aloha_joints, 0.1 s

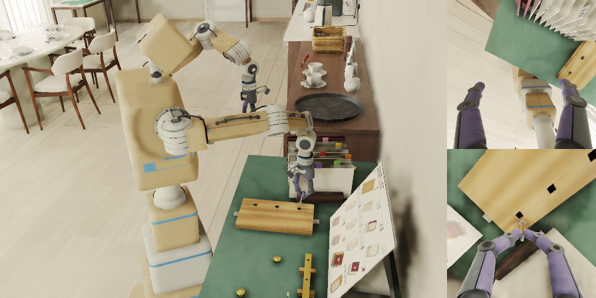R joints 94 8 -125 59 -61 21 37, 484 -205 74, -2 0 -100, -30 95 1, 2, tips 0 -8 146, 0 10 146. L joints 122 7 -110 92 -73 30 -96, 394 112 265, 0 0 -100, 0 -100 0, 126, tips 0 75 146, 0 -74 147. Torso joints 545. Base. Camera -140 -1368 1007, 23 84 -48, 95 -30 -6
[2.121, 0.124, -1.928, 1.599, -1.272, 0.523, -1.684, 1.00, 0.000, 0.075, 0.146, 0.000, -0.074, 0.147, 1.641, 0.143, -2.185, 1.024, -1.068, 0.365, 0.645, 0.01, 0.000, -0.008, 0.146, 0.000, 0.010, 0.146, 0.545, 0.000, 0.000, 0.000]

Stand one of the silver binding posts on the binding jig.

[2.121, 0.124, -1.928, 1.598, -1.272, 0.523, -1.685, 1.00, 0.000, 0.075, 0.146, 0.000, -0.074, 0.147, 1.639, 0.148, -2.181, 1.032, -1.063, 0.352, 0.651, 0.00, 0.000, -0.002, 0.143, 0.000, 0.001, 0.142, 0.545, 0.000, 0.000, 0.000]
